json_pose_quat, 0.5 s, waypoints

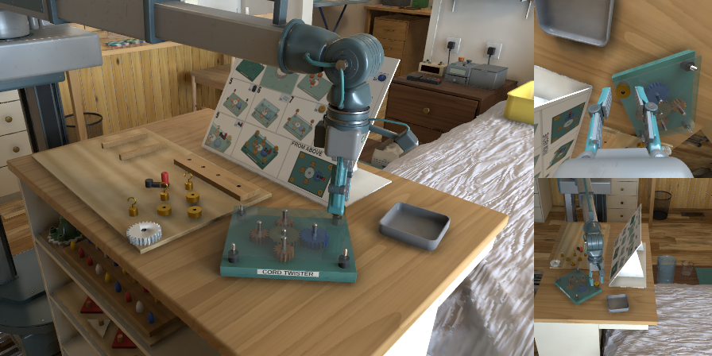R 986 173 69, 0 0 -100, 40 -92 0, 38. Base. Camera 1342 -390 430, -61 66 -44, 73 69 2
{"arm": {"position": [0.986, 0.173, 0.069], "rotation": [0.001, 0.979, 0.204, 0.000], "gripper": 0.038}, "base": [0.000, 0.000, 0.000]}

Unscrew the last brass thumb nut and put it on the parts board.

{"arm": {"position": [0.986, 0.173, 0.057], "gripper": 0.000}}
